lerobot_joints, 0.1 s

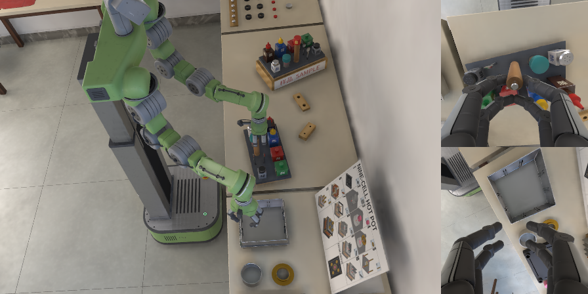R joints 45 1 86 28 115 154 92, 411 -529 228, 0 0 -100, 92 -39 0, 40, tips 19 -28 146, 18 28 147, -18 28 146, -18 -28 146. L joints -38 13 57 36 50 -135 -8, 487 -121 137, 0 0 -100, 11 99 0, 19, tips 19 17 146, 18 -18 146, -18 -5 141, -18 5 141. Torso joints 738. Base. Camera 464 -1173 1612, -8 57 -82, 99 -1 -11
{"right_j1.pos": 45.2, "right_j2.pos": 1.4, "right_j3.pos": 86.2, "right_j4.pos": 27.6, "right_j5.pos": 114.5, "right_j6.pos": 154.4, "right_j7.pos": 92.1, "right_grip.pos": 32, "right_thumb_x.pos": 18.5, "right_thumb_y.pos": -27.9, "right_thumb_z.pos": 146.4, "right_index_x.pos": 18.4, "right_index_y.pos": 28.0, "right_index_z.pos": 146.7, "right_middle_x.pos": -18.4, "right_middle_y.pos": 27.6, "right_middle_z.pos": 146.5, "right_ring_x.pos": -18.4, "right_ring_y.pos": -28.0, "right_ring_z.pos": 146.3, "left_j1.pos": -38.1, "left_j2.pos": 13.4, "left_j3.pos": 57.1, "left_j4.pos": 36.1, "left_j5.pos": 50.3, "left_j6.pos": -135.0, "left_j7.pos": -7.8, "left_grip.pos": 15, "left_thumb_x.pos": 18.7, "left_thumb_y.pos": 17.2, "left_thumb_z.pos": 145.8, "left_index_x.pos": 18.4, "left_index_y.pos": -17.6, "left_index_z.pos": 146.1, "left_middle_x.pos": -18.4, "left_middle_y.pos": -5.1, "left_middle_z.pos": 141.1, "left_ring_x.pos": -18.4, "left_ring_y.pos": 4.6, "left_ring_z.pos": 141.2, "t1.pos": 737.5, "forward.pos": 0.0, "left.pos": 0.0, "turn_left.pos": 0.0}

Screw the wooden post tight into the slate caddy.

{"right_j1.pos": 45.2, "right_j2.pos": 1.2, "right_j3.pos": 86.3, "right_j4.pos": 27.7, "right_j5.pos": 114.5, "right_j6.pos": 154.5, "right_j7.pos": 92.1, "right_grip.pos": 32, "right_thumb_x.pos": 18.3, "right_thumb_y.pos": -27.6, "right_thumb_z.pos": 146.4, "right_index_x.pos": 18.4, "right_index_y.pos": 28.1, "right_index_z.pos": 146.7, "right_middle_x.pos": -18.4, "right_middle_y.pos": 27.9, "right_middle_z.pos": 146.5, "right_ring_x.pos": -18.4, "right_ring_y.pos": -28.1, "right_ring_z.pos": 146.2, "left_j1.pos": -39.0, "left_j2.pos": 15.1, "left_j3.pos": 53.0, "left_j4.pos": 39.7, "left_j5.pos": 52.1, "left_j6.pos": -137.5, "left_j7.pos": -33.6, "left_grip.pos": 3, "left_thumb_x.pos": 18.7, "left_thumb_y.pos": -12.2, "left_thumb_z.pos": 130.1, "left_index_x.pos": 18.4, "left_index_y.pos": 23.6, "left_index_z.pos": 121.1, "left_middle_x.pos": -18.4, "left_middle_y.pos": 21.0, "left_middle_z.pos": 124.1, "left_ring_x.pos": -18.4, "left_ring_y.pos": -21.0, "left_ring_z.pos": 124.0, "t1.pos": 737.7, "forward.pos": 0.0, "left.pos": 0.0, "turn_left.pos": 0.0}
